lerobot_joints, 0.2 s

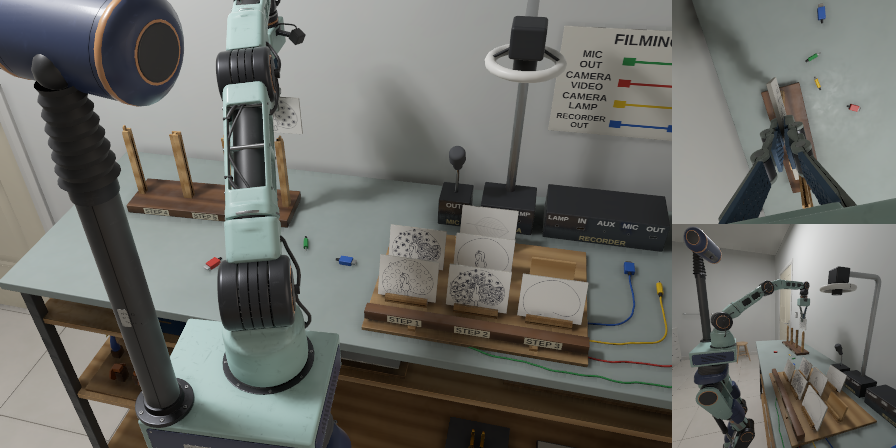R joints -15 49 -5 38 3 93 103, 657 140 324, 1 0 -100, -100 3 -1, 4. Torso joints 422. Base. Camera -660 -287 1021, 77 18 -61, 18 -98 -5
{"j1.pos": -14.5, "j2.pos": 48.7, "j3.pos": -4.8, "j4.pos": 37.9, "j5.pos": 3.3, "j6.pos": 92.9, "j7.pos": 103.5, "grip.pos": 3, "t1.pos": 421.8, "forward.pos": 0.0, "left.pos": 0.0, "turn_left.pos": 0.0}

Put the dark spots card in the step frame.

{"j1.pos": -14.5, "j2.pos": 48.7, "j3.pos": -4.9, "j4.pos": 37.9, "j5.pos": 3.2, "j6.pos": 92.9, "j7.pos": 103.5, "grip.pos": 0, "t1.pos": 421.8, "forward.pos": 1.9, "left.pos": 23.7, "turn_left.pos": 0.0}
